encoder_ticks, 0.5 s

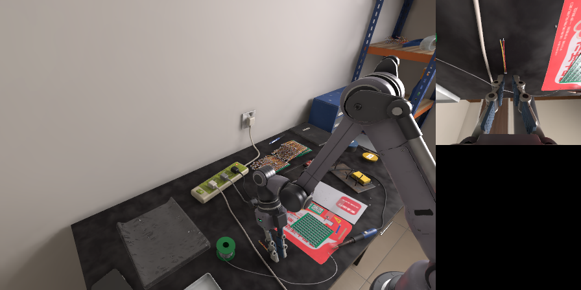R joints -5 43 164 6 115 14, 291 47 28, -42 6 -90, -14 -99 0, 16. Camera 72 427 658, 68 -50 -54, -60 -80 0
1994,2534,3911,2117,3352,2209,16

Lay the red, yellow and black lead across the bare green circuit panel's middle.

1970,2557,3922,2102,3355,2175,16
